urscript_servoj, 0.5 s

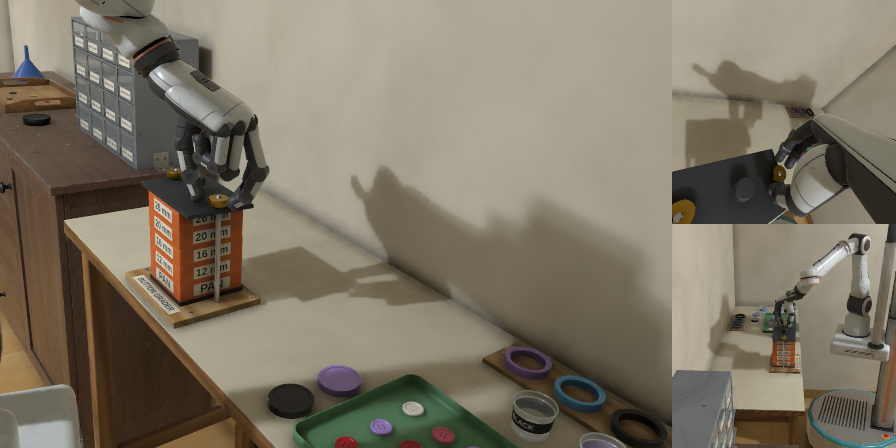R joints -63 7 104 -65 91 80, 403 372 998, 0 0 -100, 85 -53 0, 36, tips 21 38 177, 34 95 178, 9 95 178, -14 58 87, -31 57 79. Torso joints 432. Base. Camera 179 -520 1331, 40 84 -38, 92 -39 9
servoj([-1.0962, 0.1143, 1.8212, -1.1402, 1.5908, 1.3885])
rq_move(187)
set_thumb([0.021, 0.038, 0.177])
set_index([0.034, 0.095, 0.178])
set_middle([0.009, 0.095, 0.178])
set_ring([-0.014, 0.058, 0.087])
set_little([-0.031, 0.057, 0.079])
set_torso([0.432])
set_base([0.000, 0.000, 0.0000])

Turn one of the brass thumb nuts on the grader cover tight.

servoj([-0.9876, -0.1247, 2.0667, -0.8899, 0.9715, 0.9105])
set_ring([-0.014, 0.057, 0.092])
set_little([-0.029, 0.055, 0.085])
set_base([0.000, 0.000, 0.0003])
